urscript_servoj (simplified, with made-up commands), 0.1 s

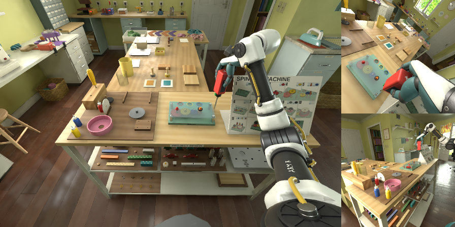R joints 42 49 97 48 -97 12, 522 -478 268, 2 6 -100, 99 -11 2, 36, tips 15 21 124, 23 71 125, 6 72 125, -11 43 56, -22 42 51. Torso joints 390. Base. Head -23 42. Camera 75 -39 617, 67 -28 -69, -39 -92 0
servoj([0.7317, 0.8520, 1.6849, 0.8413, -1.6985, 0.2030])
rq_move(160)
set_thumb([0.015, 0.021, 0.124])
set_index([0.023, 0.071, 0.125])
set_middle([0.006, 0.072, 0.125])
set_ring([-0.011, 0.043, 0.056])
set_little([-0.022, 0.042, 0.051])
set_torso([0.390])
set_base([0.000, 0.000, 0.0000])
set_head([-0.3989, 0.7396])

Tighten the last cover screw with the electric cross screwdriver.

servoj([0.6552, 0.8947, 1.7390, 0.8893, -1.6601, 0.2558])
rq_move(200)
set_thumb([0.018, 0.055, 0.112])
set_index([0.022, 0.054, 0.120])
set_middle([0.006, 0.057, 0.120])
set_base([0.000, 0.000, 0.0001])
